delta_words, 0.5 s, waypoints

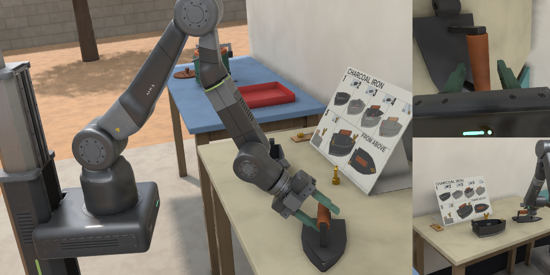R 225 613 982, 74 65 -19, 63 -76 -15, 54. Camera 1469, -4 36 93, 99 10 0

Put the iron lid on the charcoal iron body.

R right 1 down 1 near 1 tipaway 0 close 53
